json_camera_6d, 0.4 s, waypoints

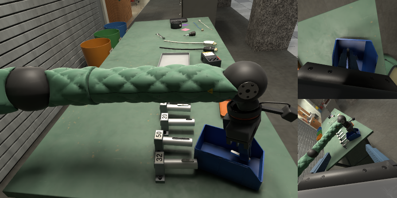R 66 128 -5, 23 -12 97, 85 50 -14, 110. L 251 143 480, 25 86 44, -62 50 -61, 7. Camera 454, -9 -81 -57
{"right": {"position": [0.066, 0.128, -0.005], "rotation": [0.470, -0.856, -0.215, 0.852, 0.504, -0.144], "gripper": 0.110}, "left": {"position": [0.251, 0.143, 0.480], "rotation": [0.741, 0.120, -0.660, -0.621, 0.496, -0.607], "gripper": 0.007}}

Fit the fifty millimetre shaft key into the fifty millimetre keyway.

{"right": {"position": [0.065, 0.128, -0.006], "rotation": [0.469, -0.857, -0.215, 0.852, 0.503, -0.145], "gripper": 0.110}, "left": {"position": [0.195, 0.095, 0.456], "rotation": [0.824, -0.034, -0.565, -0.458, 0.545, -0.702], "gripper": 0.000}}
